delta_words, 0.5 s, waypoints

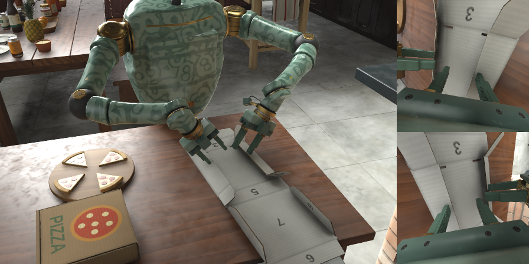R 34 662 938, 52 82 22, 76 -57 32, 57. L 127 668 975, -50 84 -21, 77 55 32, 58. Base. Camera 718, -2 53 85, 100 3 0

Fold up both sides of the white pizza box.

R right 11 down 2 near 18 tipaway 1 tipright 1 L right 6 up 1 near 18 tipleft 1 close 1 B500500500
